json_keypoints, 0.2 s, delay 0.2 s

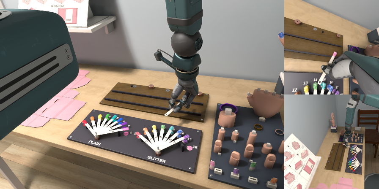R 444 -159 862, -41 31 -85, 70 -49 -52, 0, tips 43 47 119, 20 46 119, 5 40 63. Base. Camera -45 -256 1273, 76 33 -56, 34 -93 -9
{"arm": {"points": [493.7, -196.1, 964.5, 436.9, -153.6, 867.2, 450.9, -163.4, 856.8], "thumb": [43.4, 47.1, 118.5], "index": [20.3, 45.6, 119.5], "middle": [5.1, 39.7, 62.9]}, "base": [0.0, 0.0, 0.000]}

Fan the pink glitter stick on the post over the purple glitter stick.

{"arm": {"points": [413.8, -220.7, 965.4, 374.3, -164.2, 866.6, 385.5, -177.4, 856.6], "thumb": [41.7, 47.4, 119.0], "index": [20.3, 45.5, 119.4]}}
